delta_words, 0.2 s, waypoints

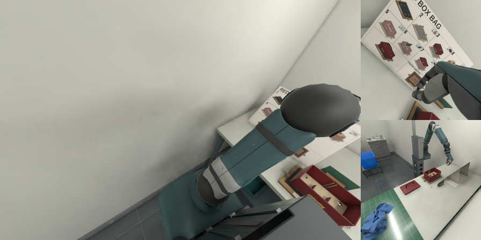R 612 550 332, -7 99 -12, 86 12 50, 4, tips 16 33 124, 16 59 126, 7 45 63. Base. Head -23 49. Camera 712, 0 76 65, 100 0 0

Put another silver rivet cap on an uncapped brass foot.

R up 1 near 1 close 3t501510497i502489497m500500500 B500500433
